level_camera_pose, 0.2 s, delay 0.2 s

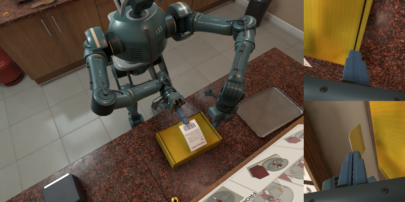R 110 700 350, 43 14 -89, -5 99 13, 0. L 241 731 348, -6 99 -14, 91 11 41, 0. Base. Camera 849, -4 84 55, 100 5 0
R528675337543514411495599513000 L560683337494599486591511541000 B500500500

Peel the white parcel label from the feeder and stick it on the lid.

R527681338543517411493598516000 L560688337494599486591511541000
